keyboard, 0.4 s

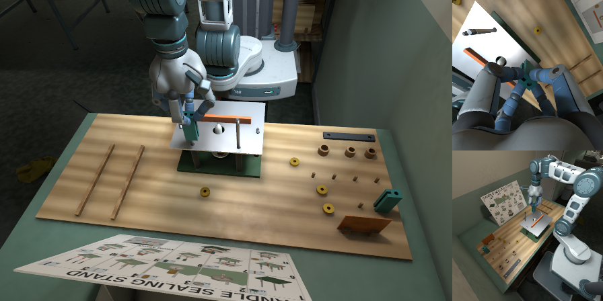R -112 416 438, 0 100 1, -99 0 13, 25, tips 0 -21 157, 18 0 157, 0 23 156, -18 0 157. Base. Camera 1500, -4 78 62, 100 6 0

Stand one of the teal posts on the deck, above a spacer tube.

> f22 x15
